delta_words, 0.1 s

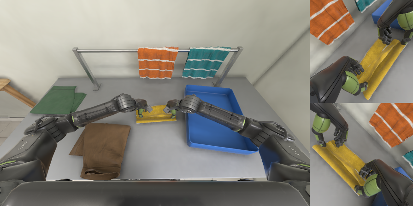R 95 555 345, -5 99 -9, -31 7 95, 32, tips 15 23 125, 21 70 125, 4 70 125, -13 70 122, -27 73 110. L -73 556 352, 4 100 -8, -30 -7 -95, 31, tips 15 -24 124, 21 -70 125, 4 -70 125, -13 -71 122, -28 -72 110. Base. Head 0 52. Camera 612, 0 79 61, 100 0 0

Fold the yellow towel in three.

R down 1 away 6 tipaway 1 open 1t500499499i500501500m500500500r500500500l500500500 L right 1 down 1 away 4 tipaway 1 tipright 1t500500500i500499500m500500500r500501500l500500500 B500500500
